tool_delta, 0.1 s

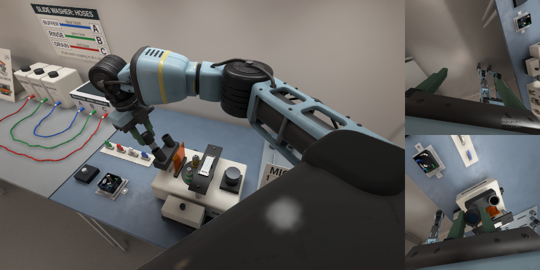R -174 404 409, 19 98 0, 55 -11 83, 32. L -444 247 13, 0 100 0, 85 -1 53, 110. Base. Head -32 44. Camera 653, 0 69 72, 100 0 0

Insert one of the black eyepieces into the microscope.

R499500501500500500468 L500500500 B500500500 E499500
